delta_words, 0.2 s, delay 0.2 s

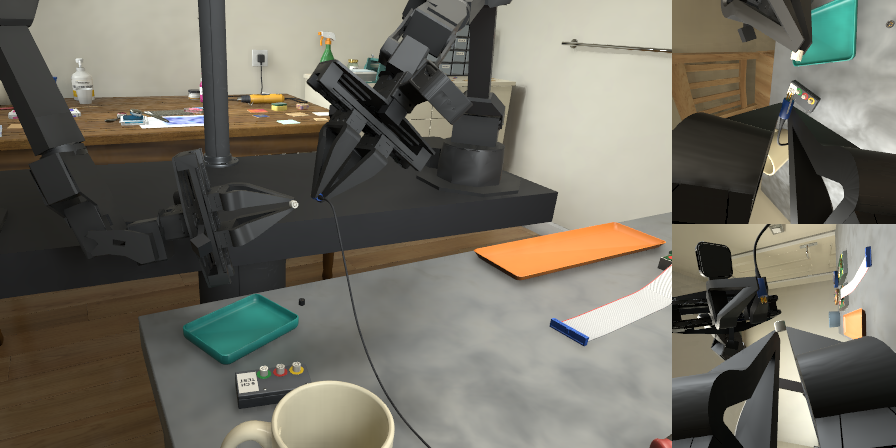R -48 191 536, 97 -23 5, 23 97 -8, 7. L -5 162 500, -51 76 -40, 74 63 25, 7. Camera 337, 2 37 93, 100 -4 0

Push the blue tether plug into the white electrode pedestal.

R right 0 close 7 L left 5 up 2 away 2 ccw 1 tipleft 1 close 7
